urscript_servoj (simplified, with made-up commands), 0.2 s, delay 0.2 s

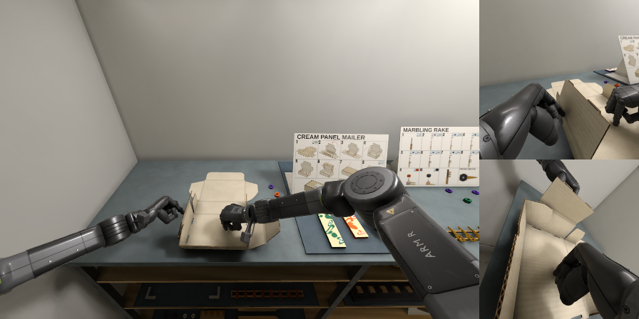R joints 85 11 -132 73 48 2 50, 515 51 15, 10 19 -98, 45 86 22, 0, tips 21 44 80, 17 48 125, 6 44 74, -10 40 66, -22 39 60. L joints 50 61 -78 94 22 -3 88, 529 220 91, 25 -63 -74, -95 -1 -31, 0, tips 21 -44 80, 17 -48 124, 6 -44 74, -10 -40 66, -22 -39 60. Torso joints 381. Base. Head 0 35. Camera 76 0 651, 82 0 -57, 0 -100 0
right: servoj([1.4866, 0.1939, -2.2960, 1.2708, 0.8295, 0.0424, 0.8755])
right: rq_move(255)
right: set_thumb([0.021, 0.044, 0.080])
right: set_index([0.017, 0.048, 0.125])
right: set_middle([0.006, 0.044, 0.074])
right: set_ring([-0.010, 0.040, 0.066])
right: set_little([-0.022, 0.039, 0.060])
left: servoj([0.8687, 1.0599, -1.3598, 1.6403, 0.3910, -0.0547, 1.5405])
left: rq_move(255)
left: set_thumb([0.021, -0.044, 0.080])
left: set_index([0.017, -0.048, 0.124])
left: set_middle([0.006, -0.044, 0.074])
left: set_ring([-0.010, -0.040, 0.066])
left: set_little([-0.022, -0.039, 0.060])
set_torso([0.381])
set_base([0.000, 0.000, 0.0000])
set_head([0.0005, 0.6092])

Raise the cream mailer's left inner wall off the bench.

right: servoj([1.4648, 0.1767, -2.3058, 1.2412, 0.8287, 0.0446, 0.8750])
right: set_index([0.014, 0.069, 0.129])
right: set_middle([0.006, 0.043, 0.075])
left: servoj([0.8788, 1.0531, -1.3728, 1.6252, 0.3949, -0.0463, 1.5409])
left: set_middle([0.006, -0.043, 0.075])
set_base([0.000, 0.000, -0.0005])
